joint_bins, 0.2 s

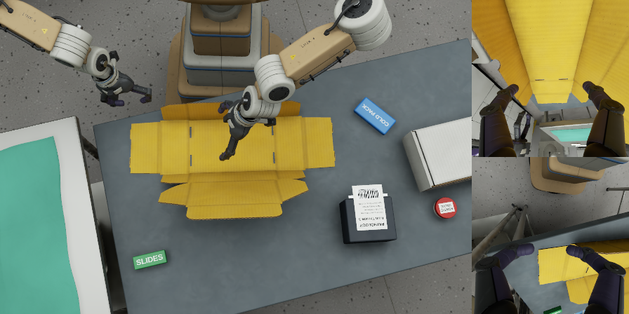R joints 92 46 -107 119 -61 -8 66, 346 -223 51, 8 23 -97, -7 97 23, 47, tips 0 -32 130, 0 31 131. L joints 106 8 -119 83 -42 20 -3, 441 25 115, 2 -37 -93, 100 8 0, 108, tips 0 63 146, 0 -62 147. Torso joints 515. Base. Camera 790 71 1280, -24 -1 -97, -4 100 0

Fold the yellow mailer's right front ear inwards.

120 124 126 123 133 122 125 95 128 128 128 128 128 128 115 128 123 124 134 120 121 219 128 128 128 128 128 128 128 128 128 128
